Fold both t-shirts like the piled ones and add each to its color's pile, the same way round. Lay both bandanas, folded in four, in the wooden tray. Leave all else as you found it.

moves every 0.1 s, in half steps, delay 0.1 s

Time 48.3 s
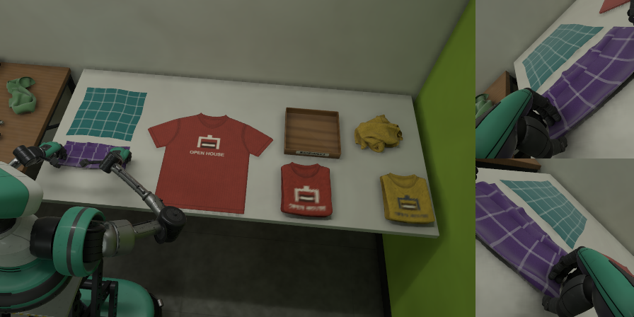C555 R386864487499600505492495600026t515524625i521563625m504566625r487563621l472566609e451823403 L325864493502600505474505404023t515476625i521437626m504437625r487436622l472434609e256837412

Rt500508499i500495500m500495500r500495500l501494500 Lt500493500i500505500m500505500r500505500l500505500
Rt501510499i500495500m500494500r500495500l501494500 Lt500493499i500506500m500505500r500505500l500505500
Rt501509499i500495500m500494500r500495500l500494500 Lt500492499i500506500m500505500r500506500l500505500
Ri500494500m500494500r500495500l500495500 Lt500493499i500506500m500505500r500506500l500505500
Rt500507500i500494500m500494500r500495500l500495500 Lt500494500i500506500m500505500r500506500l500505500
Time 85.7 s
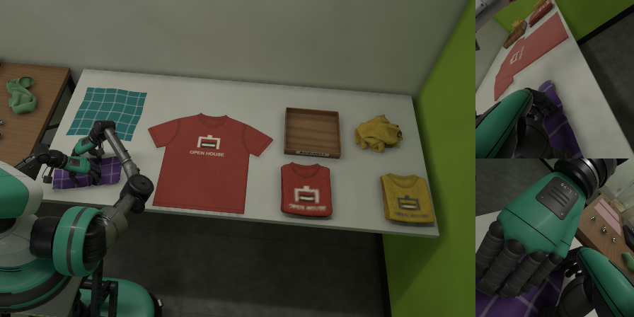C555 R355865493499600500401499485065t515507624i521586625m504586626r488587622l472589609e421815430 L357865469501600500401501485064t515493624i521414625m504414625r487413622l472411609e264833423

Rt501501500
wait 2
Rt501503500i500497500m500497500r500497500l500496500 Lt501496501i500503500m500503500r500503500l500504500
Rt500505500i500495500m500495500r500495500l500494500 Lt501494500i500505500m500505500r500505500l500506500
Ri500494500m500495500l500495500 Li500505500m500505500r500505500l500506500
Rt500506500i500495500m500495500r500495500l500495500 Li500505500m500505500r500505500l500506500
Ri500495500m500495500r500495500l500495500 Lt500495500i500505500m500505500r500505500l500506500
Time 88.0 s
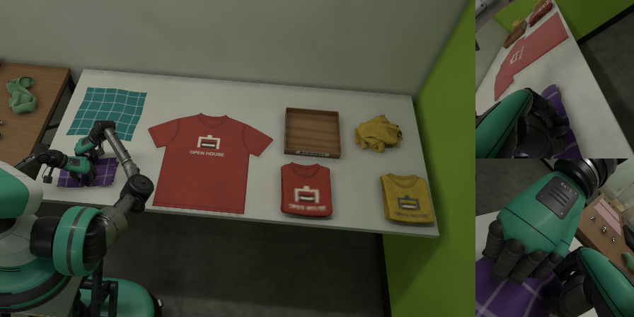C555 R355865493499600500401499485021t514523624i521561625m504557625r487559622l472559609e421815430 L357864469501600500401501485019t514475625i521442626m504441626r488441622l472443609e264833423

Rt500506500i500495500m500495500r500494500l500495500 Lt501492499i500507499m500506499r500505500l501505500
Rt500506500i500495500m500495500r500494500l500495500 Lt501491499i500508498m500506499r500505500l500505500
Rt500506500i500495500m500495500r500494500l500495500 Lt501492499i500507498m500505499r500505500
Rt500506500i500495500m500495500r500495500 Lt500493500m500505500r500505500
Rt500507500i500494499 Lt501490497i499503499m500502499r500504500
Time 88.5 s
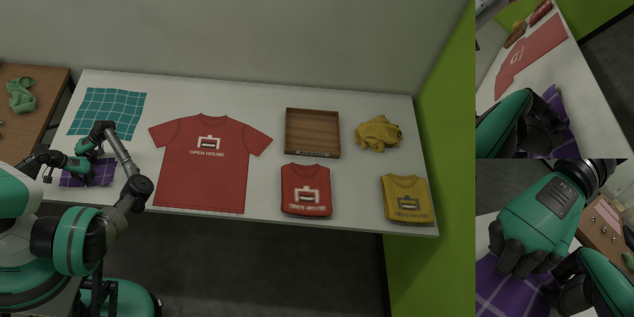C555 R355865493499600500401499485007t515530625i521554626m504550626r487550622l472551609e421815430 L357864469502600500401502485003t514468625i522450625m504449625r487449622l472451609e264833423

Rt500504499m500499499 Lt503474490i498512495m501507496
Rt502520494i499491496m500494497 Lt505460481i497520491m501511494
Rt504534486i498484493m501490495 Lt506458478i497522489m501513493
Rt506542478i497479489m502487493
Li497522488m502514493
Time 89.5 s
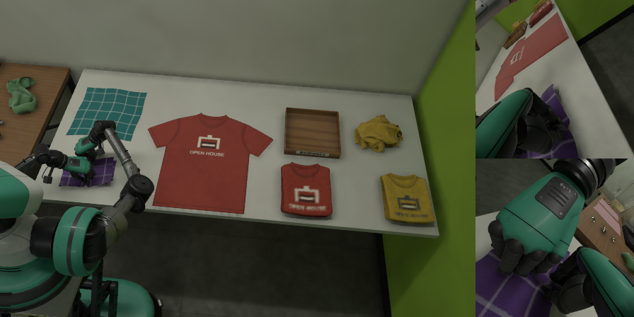C555 R355865493499600500401499485000t515534624i521549625m503547626r487547622l472549609e421815430 L357864469502600501401502485000t514464625i521451625m503450626r487452622l472451609e264834423

Ri497478488
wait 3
R500496500 L498494502
R500480500 L498478500
R500456502 L498458500
R500438500 L500442498
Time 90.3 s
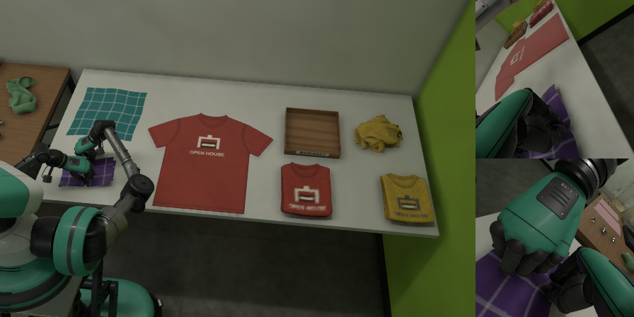C555 R355863493499600500401499485000t515534625i521549625m503548626r487547622l472549609e421815430 L357863469502600500401502485000t514464625i521451625m502450626r487452622l472451609e264833423

R502432498e512472510 L500434500
R502430500e512470510 L500432500500502500500
R503432505500502500500e508470511 L499434504500504500500
R502434510500506500500 L498434509498508502500
R503434514500510498500 L499434513498510502500
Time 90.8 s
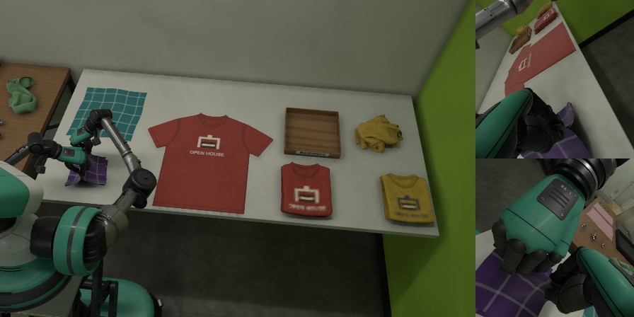C555 R355847493499600500401499486000t515534625i521549625m503548626r487547622l472549609e424809432 L356847469502600500401502486000t514464625i521451625m502450626r487452622l472451609e265829428

R505436515500512498500 L497434515498512502500
R506436517500512498500 L497436517500512502500
R506436519500514498500 L496436519500514502500
R505438523500514498500 L497438523500514500500
R506442527500514500500 L497442527500514500500
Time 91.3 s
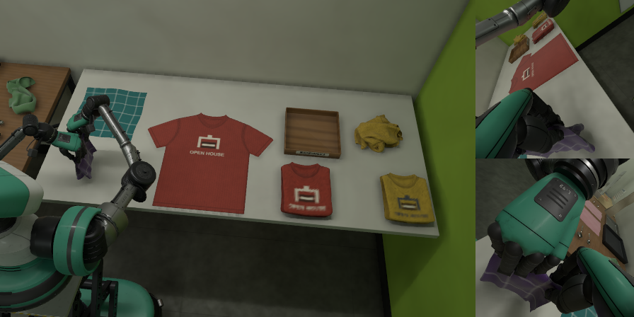C555 R357830498500600500400500496000t515534625i521549625m503548626r487547622l472549609e424801435 L356830474500600500400500496000t514464625i521451625m502450626r487452622l472451609e269821437

R504448528500514500500 L497448527500514500500
R506456527500512500500 L497456527500512500500
R505468522500510500500 L499466523500510500500
R503478516500508500500 L499478516500508500500
R500488508 L500488508
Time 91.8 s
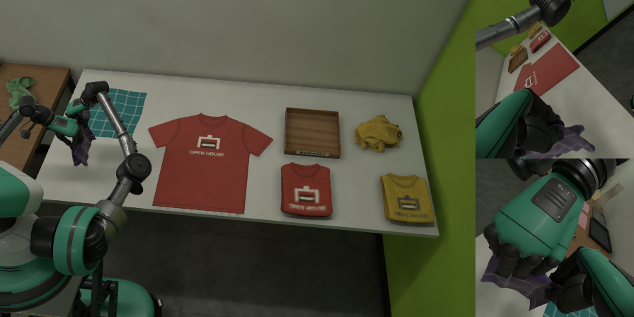C555 R358818505500600500400500508000t515534624i521549625m503548626r487547622l472549609e421794438 L355818480500600500400500507000t514464625i521451625m502450626r487452622l472451609e274813443

hold
hold
hold
hold
hold
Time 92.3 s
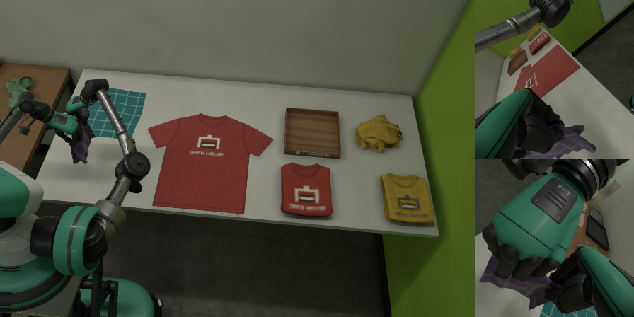C555 R358817506500600500400500509000t515534624i521549625m503548626r487547622l472549609e420793438 L355817482500600500400500509000t514464625i521451625m502450626r487452622l472451609e275812444

hold
hold
hold
hold
hold
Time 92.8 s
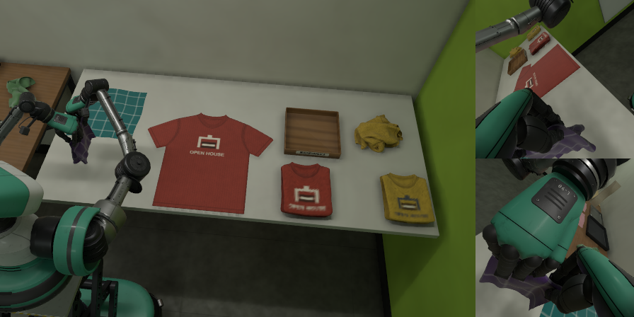C555 R358817506500600500400500509000t515534624i521549625m503548626r487547622l472549609e420793438 L355817482500600500400500509000t514464625i521451625m502450626r487452622l472451609e275812444

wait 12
B501497500
B501492500
B502486500
L506500499 B503480500
B504474500
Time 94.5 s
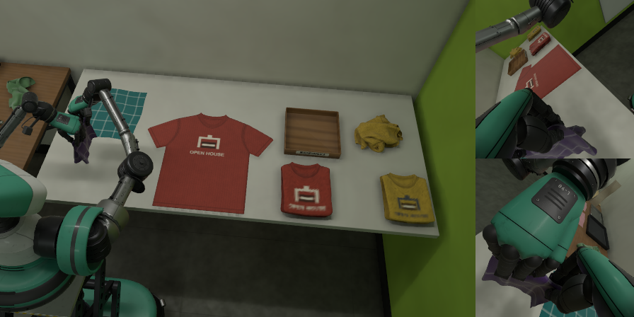C555 R361817506500600500400500509000t515534624i521549625m503548626r487547622l472549609e423793438 L358817482501600500400501509000t514464625i521451625m502450626r487452622l472451609e278812444

B505468501
B506463501
B507457500
B507452500
B508448500
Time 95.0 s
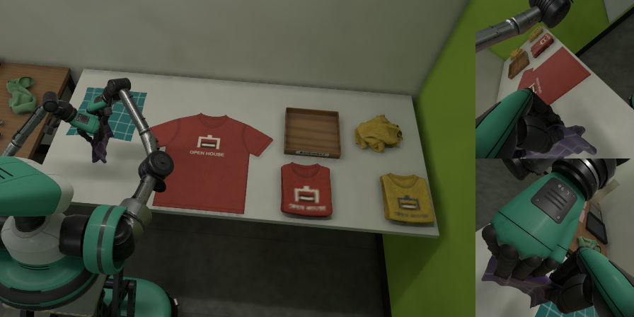C555 R380817507500600500400500509000t515534624i521549625m503548626r487547622l472549609e440793439 L377817483501600500400501509000t514464625i521451625m502450626r487452622l472451609e295812445

B509444501
B510439501
B510435501
B510432500
B511430500
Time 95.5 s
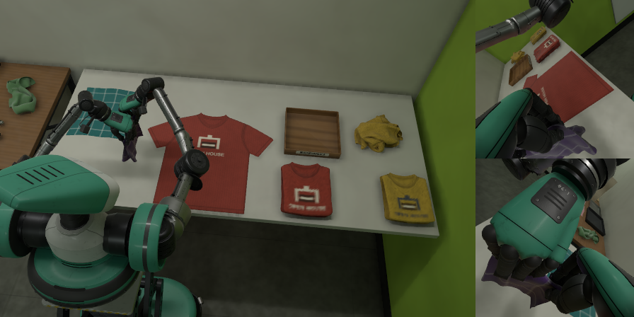C555 R410817509500600500400500509000t515534624i521549625m503548626r487547622l472549609e469793441 L407817485500600500400500509000t514464625i521451625m502450626r487452622l472451609e324812446

B512427501
B512425501
B512423501
B512423500
B512422501
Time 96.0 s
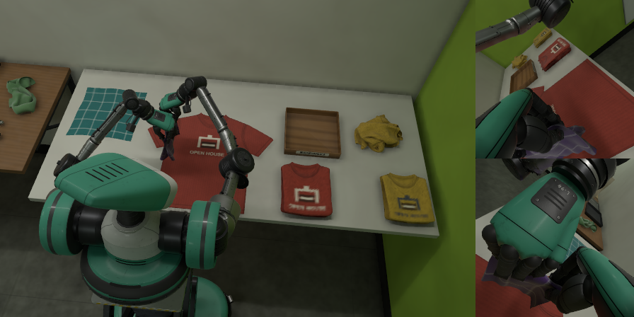C555 R448817511500600500400500509000t515534624i521549625m503548626r487547622l472549609e507793443 L445817487500600500400500509000t514464625i521451625m502450626r487452622l472451609e362812448

B512421501
B512421501
B512422500
B512424500
B512425501
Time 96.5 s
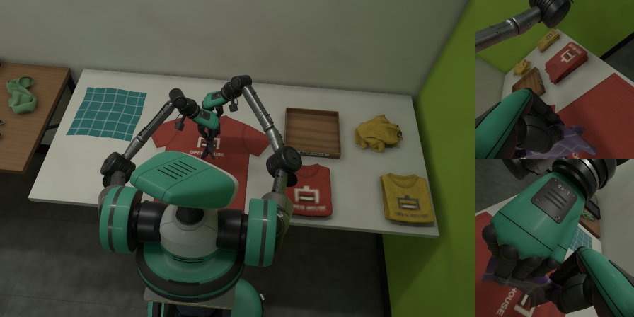C555 R488817513500600500400500509000t515534624i521549625m503548626r487547622l472549609e547793446 L486817489500600500400500508000t514464625i521451625m502450626r487452622l472451609e402812451

B512428501
B511430501
B510433500
B510436501
R500498498 B510440500
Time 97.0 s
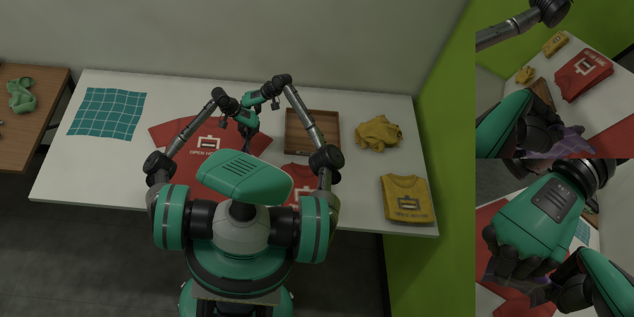C555 R524817516500600500400500508000t515534624i521549625m503548626r487547622l472549609e584793448 L521817491500600500400500508000t514464625i521451625m502450626r487452622l472451609e439812453

B509444500
B508448500
B507453501
B506458501
B506463500
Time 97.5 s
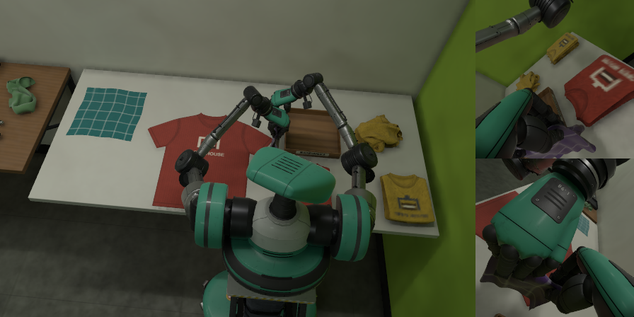C555 R551817517500600500400500508000t515534624i521549625m503548626r487547622l472549609e612793450 L549817493500600500400500508000t514464625i521451625m502450626r487452622l472451609e467812455

B505468500
B504474500
B503481500
B503487500
B501492500
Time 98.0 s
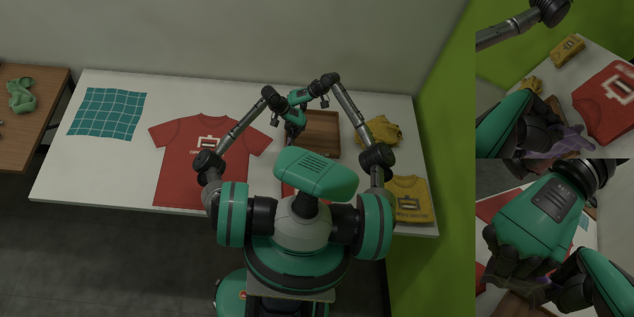C555 R565817518500600500400500508000t515534624i521549625m503548626r487547622l472549609e627793451 L563817494500600500400500508000t514464625i521451625m502450626r487452622l472451609e482812455

hold
hold
hold
hold
hold
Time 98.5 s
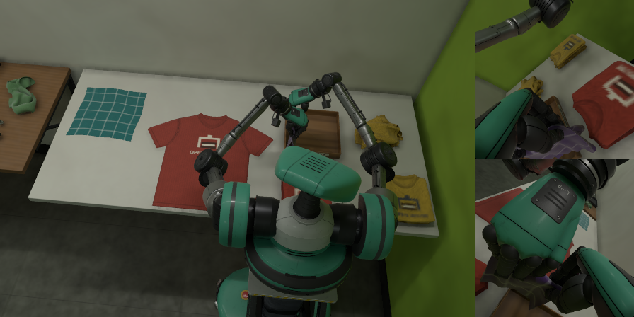C555 R566817518500600500400500508000t515534624i521549625m503548626r487547622l472549609e629793451 L563817494500600500400500508000t514464625i521451625m502450626r487452622l472451609e484812456

hold
hold
hold
R494500509504500499500 L494500509504500499500
R490500520506500499500 L490500520506500499500
R482500532510500500500 L483500534510500500500
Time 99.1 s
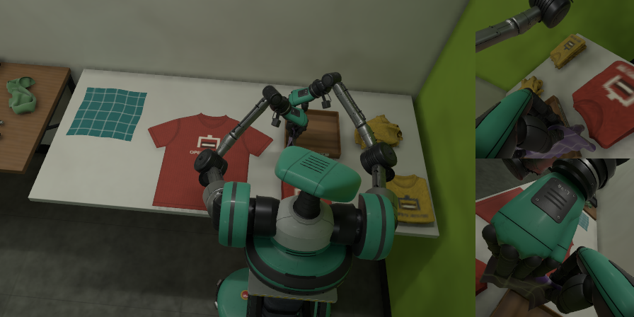C555 R566817519500600501400500508000t515534624i521549625m503548626r487547622l472549609e629793451 L563817495500600501400500508000t514464625i521451625m502450626r487452622l472451609e484812455

R478500541514502499500 L478500543514500499500
R477502548516502499500 L477502548516502499500
R477504548518500498500 L477504548516502499500
R479506547518500498500 L480504549518500498500
R480508549518502498500 L480506549518500498500
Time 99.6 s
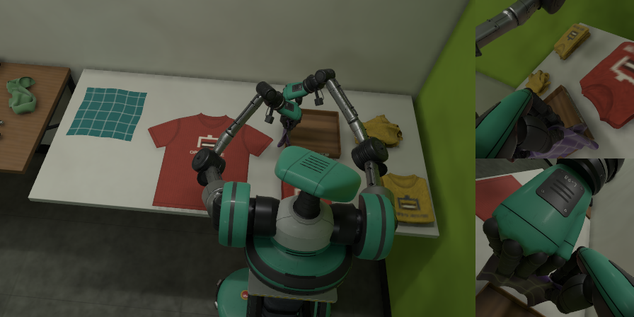C555 R561818530501599512400500509000t515534624i521549625m503548626r487547622l472549609e620789454 L558818506501599512400500509000t514464625i521451625m502450626r487452622l472451609e482811456

R482512549516502499500 L482510549516500499500
R483518546516500499500 L483518546516500499500
R487528537514500499500 L489528537514500499500
R493538526510502500500e484500499 L493540524510500500500
R503548514506502499500 L502548512
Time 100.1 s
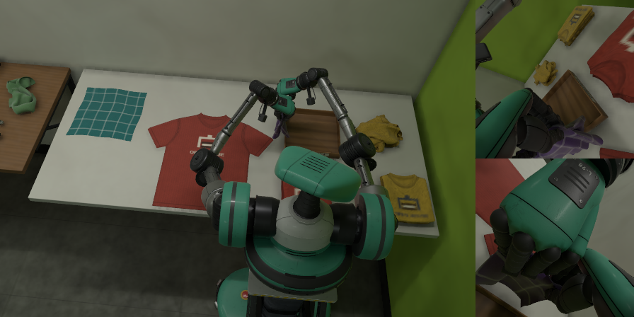C555 R557822542502597525400500509000t515534625i521549625m503548626r487547622l472549609e608785455 L554822518503597525400500509000t514464625i521451625m502450626r487452622l472451609e481811455

R513550505 L511550502
R524548499 L524548497
R534542497 L534542495
R544534497 L544532495
R548526496 L550526494
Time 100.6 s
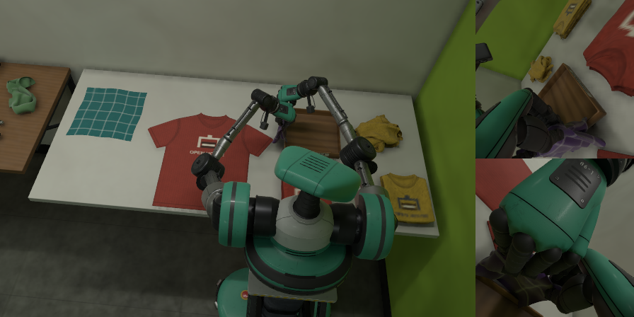C555 R561833544503596527400501510000t515534625i521549625m503548626r487547622l472549609e612791454 L557834520503596527400500509000t514464625i521451625m502450626r487452622l472451609e482816453

R550524496500500502500 L552524493
R550526496 L549524492
R548528496 L549526492
R548528496 L548528494
R548530496 L550528494
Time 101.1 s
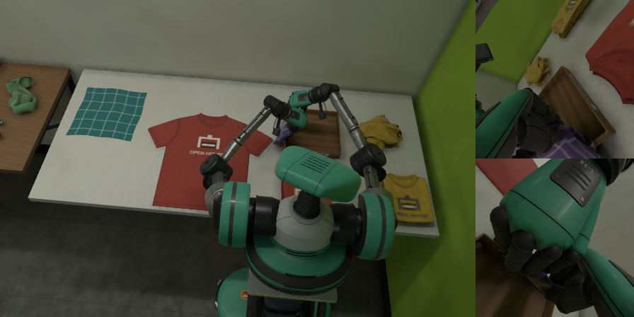C555 R573840543502596527400500509000t515534625i521549625m503548626r487547622l472549609e622797452 L570841518502596527400500509000t514464625i521451625m502450626r487452622l472451609e490818454

R548532496 L550528494
R546530496 L550528494
R546530496 L548528494
R546530496 L547528492
R548530496 L548528494
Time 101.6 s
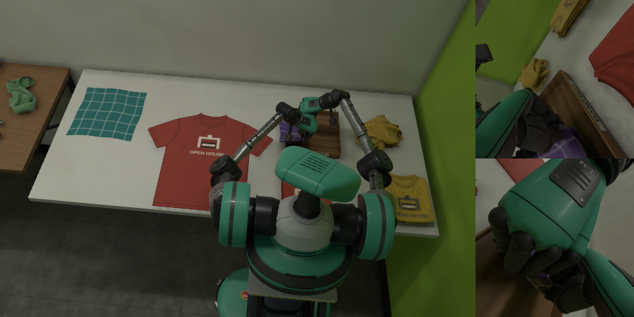C555 R585848541502596527400500509000t515534625i521549625m503548626r487547622l472549609e628801449 L582849517502596527400500509000t514464625i521451625m502450626r487452622l472451609e498819454

R548530496 L550528494
R548530496 L550528494
R548528496 L550526494
R548528496 L549524492
R544522497502500500500 L547520492
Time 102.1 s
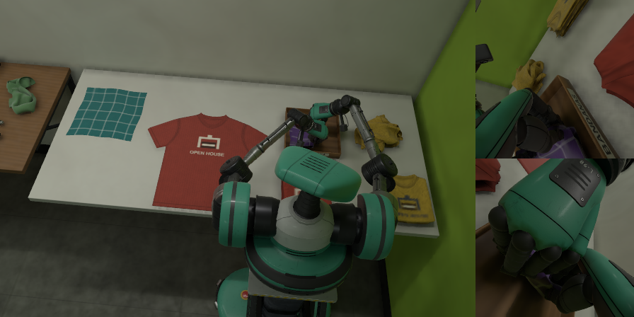C555 R597856540502596527400500509000t515534625i521549625m503548626r487547622l472549609e633805447 L594856516502596527400500509000t514464625i521451625m502450626r487452622l472451609e508820453

R538520498 L542518493
R530514498 L532512495e523490501
R522510497 L522508495e511490504
R510504500 L512502498
hold
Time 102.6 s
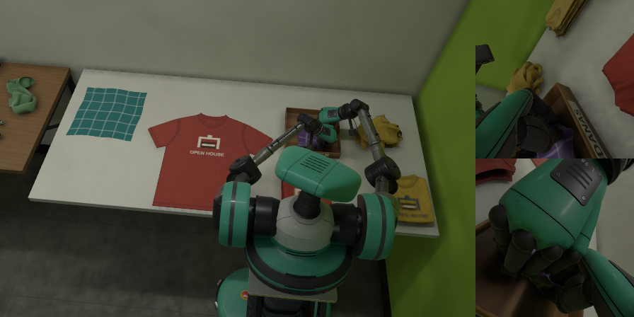C555 R606861539503596528400500509000t515534625i521549625m503548626r487547622l472549609e636806445 L603861515502596527400500509000t514464625i521451625m502450626r487452622l472451609e515818453

L502498498
hold
Rt505541479i497478488m502488493 Lt506460478
Rt503531487i498487494m501496496r500505500l499505501 Lt505470486i498513493m502506495r500496500l499495501
Rt501509496i500505499m500511500r500510500l499514501 Lt502493496i499495499m502493498r500490500l499487501
Rt500492500i501516501m501516500r499519500l499517500 Lt501509500i500483501m501487500r499478501l500481500
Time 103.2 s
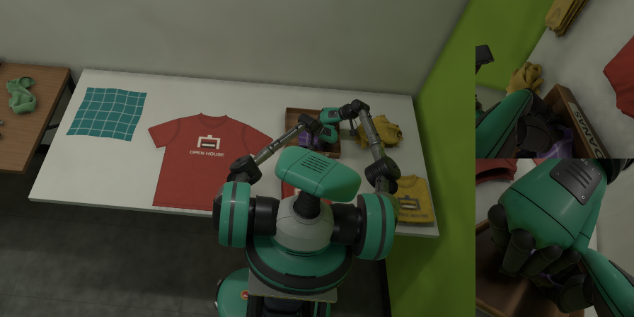C555 R607861539503596528400500509000t514535624i519550625m503550626r487550622l472552610e636806446 L604861515502596528400500509000t514463624i523450625m503448626r487450622l472448610e516817453

Rt501488500i502518500m501513499r500514500l501516499 Lt501514500i499482500m501484499r500484500
Rt500486502i501515500m501512500r501509499l501508499 Li499485500l501493499
Rt500494501i500506500m500506500r501505500l501504499 Lt500506501i499494500m500495500r501498499l501496499
Rt500499500i500501500 Li499499500
Ri500499500 Lm500501500l500498500
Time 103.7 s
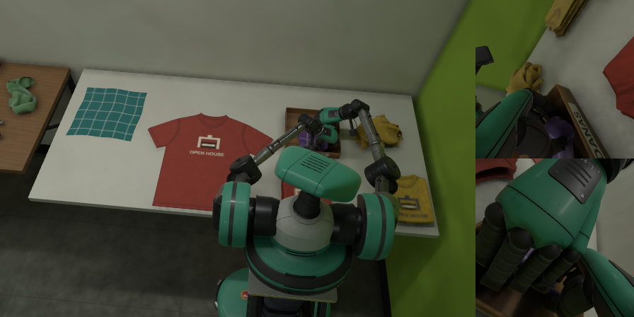C555 R607861540503596528400500509030t515524625i521569626m504568625r488568622l472570609e635806446 L604861515503596528400500509029t515475624i521431625m504431625r488432622l473431609e515818453

hold
hold
R502482500 L504482499e496486509
R506462499 L506462499e493474516
R512436498 L502436498e488470519
R517424492 L494424493
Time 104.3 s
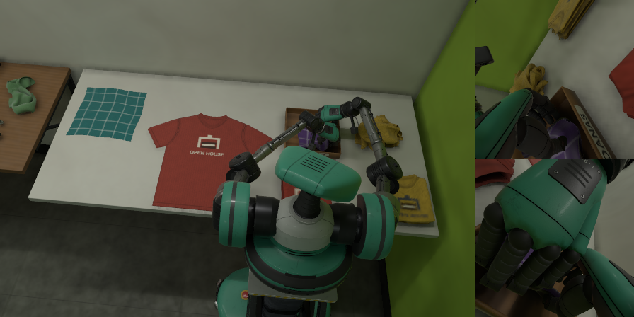C555 R607856540503596528400500509028t515525624i521569625m504568625r488569622l472571609e637805445 L604856515502596528400500509028t515475625i521432625m504432625r488431622l472429609e515815455

R518418488e536474495 L480418490
R513422485498502500500e536472488 L465424487498498500500
R506434480496510501500 L448434484498490500500
R499446476496518501500 L436446485496482499500
R497460474494526501500 L430460486494474499500
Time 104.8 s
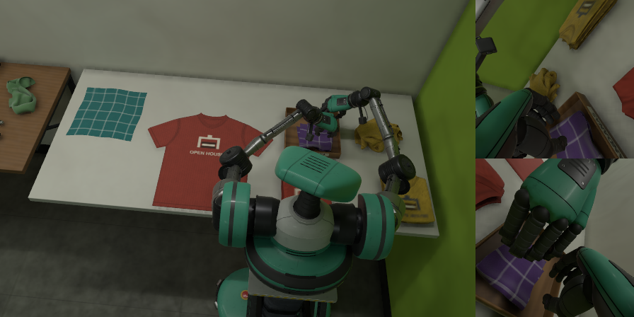C555 R610838536504596527401500514028t515525624i521569625m504568625r488569622l472571609e645800443 L596837512501596527400500505028t515475625i521432625m504432625r488431622l472429609e506811458

R495468477492532502500 L432468490492468500500
R495476478492534502500 L437476493490466500500
R496480480493534504500 L442482494492466500500
R494484483493534504500 L444486495492466500500
R494486483493534504500 L446486495492466500500
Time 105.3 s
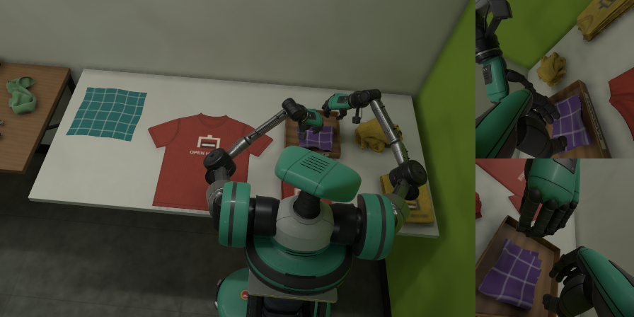C555 R609831530508598519409500541028t515525624i521569625m504568625r488569622l472571609e654800438 L580831510496598521403501477028t515475625i521432625m504432625r488431622l472429609e492813457

R494488483493534504500 L448488497491466498500
R494490483493534504500 L450490496493466497500
R493492485495534503500 L451494498493466497500
R493494485495534505500 L451492498493466497500
R493494485495534505500 L451494498493466497500
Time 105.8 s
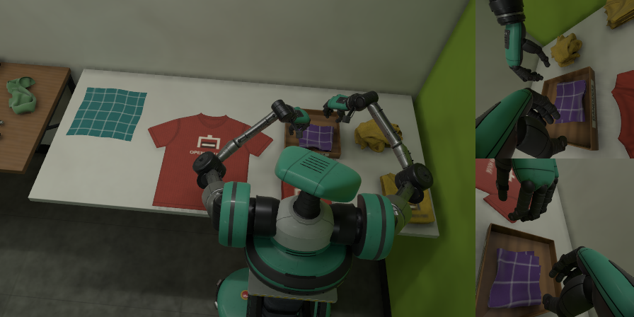C555 R607828526510599511425500566028t515525624i521569625m504568625r488569622l472571609e658799434 L567828509493599513414501449028t515475625i521432625m504432625r488431622l472429609e483814454

R495494485493534506500 L451494498493466495500e467498489
R495496485495534505500 L451496498493466495500
R493496485495534505500 L451496498495466495500
R493498485495534505500 L453498498495466495500
R493496485495534507500 L453496500495466495500
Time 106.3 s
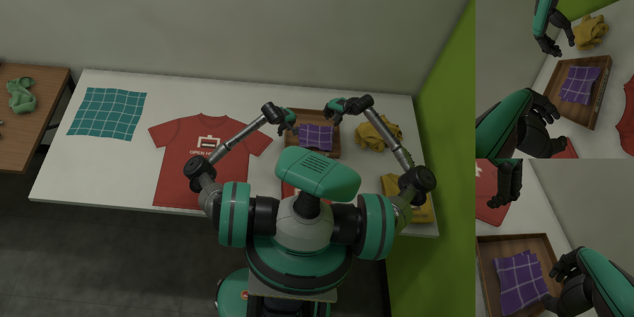C555 R606827522507600504448500585028t515525624i521569625m504568625r488569622l472571609e660800432 L554827508495600506433501425028t515475625i521432625m504432625r488431622l472429609e474815450

R493498485497534507500 L453498500495466495500
R493498485497534507500 L455498499495468495500
R493500485497530505500e504496499 L459500498497470495500
R493500487497526505500 L463500500497474496500
R496498491499520504500 L471500500498480498500
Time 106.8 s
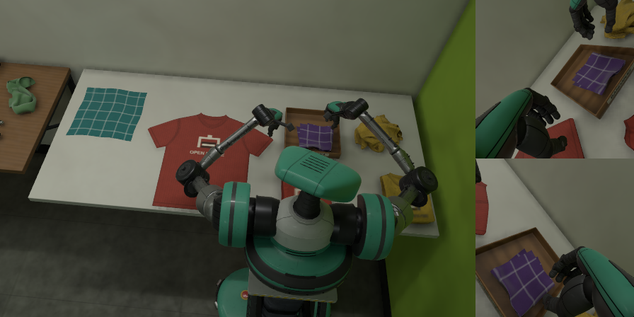C555 R604827518502600501474500597028t515525624i521569625m504568625r488569622l472571609e661800431 L543827508499600501457501410028t515475625i521432625m504432625r488431622l472429609e468817446

R497498495498516502500 L480498500498486498500
L489498498500492498500
hold
L500500500
hold
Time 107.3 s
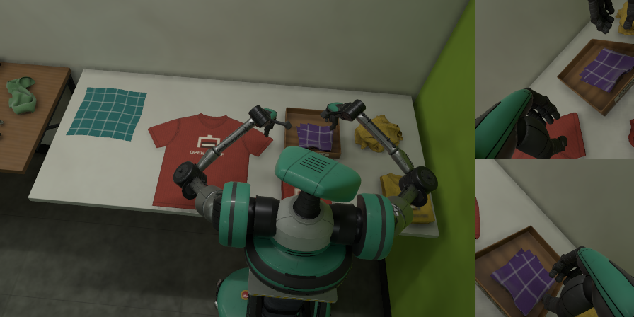C555 R603827517500600500483500599028t515525624i521569625m504568625r488569622l472571609e661800431 L539827507501600500465500406028t515475625i521432625m504432625r488431622l472429609e466817445

hold
B500502500
R500498498 B500507500
B500512500
B500517500
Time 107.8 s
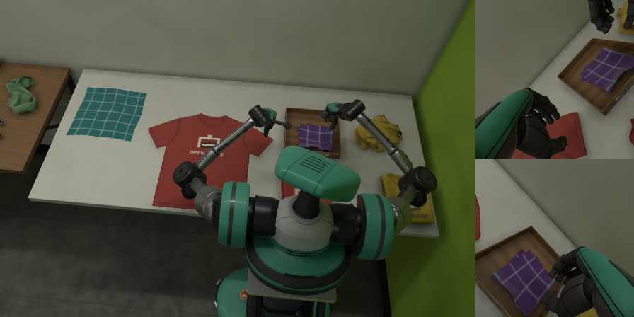C555 R602827517500600500483500599028t515525624i521569625m504568625r488569622l472571609e660800431 L538827508500600500465500406028t515475625i521432625m504432625r488431622l472429609e465817445

R496500501500500500500 B500522500
R498500500 B500527499
B500532499
B500537500
B500541500
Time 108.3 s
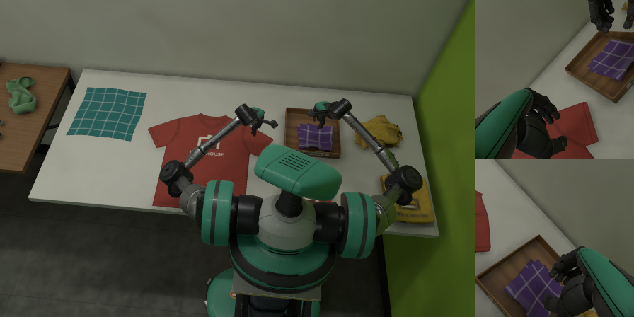C555 R589827518500600500483500599028t515525624i521569625m504568625r488569622l472571609e648800432 L525827509500600500465500406028t515475625i521432625m504432625r488431622l472429609e453817446

B500545500
B499549499
B499553499
B500557499
B500560500
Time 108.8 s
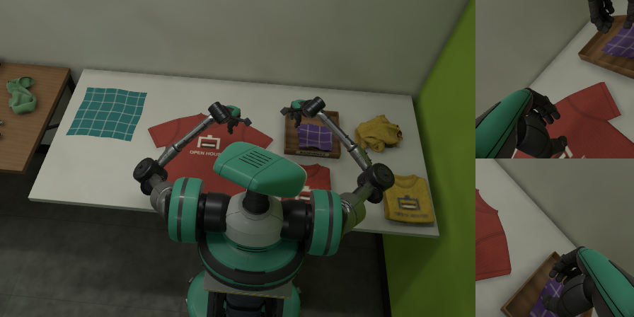C555 R565827520500600500483500599028t515525624i521569625m504568625r488569622l472571609e625800434 L501827511500600500465500406028t515475625i521432625m504432625r488431622l472429609e430817448

B500563499
B500565499
B500567499
B499569500
B499571499
